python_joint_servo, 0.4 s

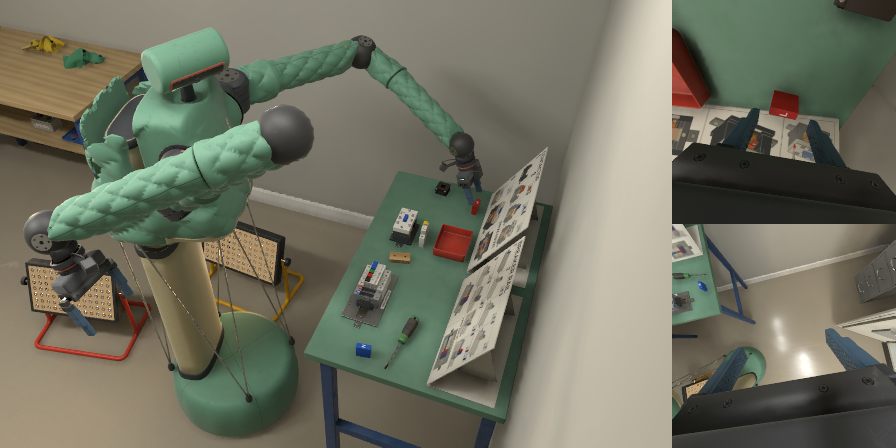R joints 131 16 60 138 -112 -92 31, 104 -658 521, 41 -15 -90, -22 -97 6, 110. L joints 86 51 -108 88 -101 48 -157, 908 354 74, 34 -13 -93, 34 94 0, 66. Torso joints 796. Base. Camera 748 -1362 1534, -15 71 -69, 98 18 -3
right.servo_j([2.285, 0.282, 1.040, 2.405, -1.948, -1.603, 0.548])
right.gripper.move(0.110)
left.servo_j([1.500, 0.882, -1.887, 1.533, -1.759, 0.840, -2.744])
left.gripper.move(0.066)
torso.move(0.796)
base.move(0.000, 0.000, 0.000)

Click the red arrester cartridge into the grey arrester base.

left.servo_j([1.492, 0.876, -1.887, 1.526, -1.763, 0.834, -2.742])
